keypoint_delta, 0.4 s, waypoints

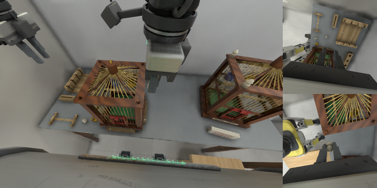R 28 186 162, -6 100 2, 6 -1 100, 19. L -374 210 316, 0 100 0, 9 0 100, 24. Base. Head 4 55. Camera 551, 0 82 58, 100 0 0

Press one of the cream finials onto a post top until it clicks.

R454545497514500516513500478 L500500500500500500500500500 B500500500
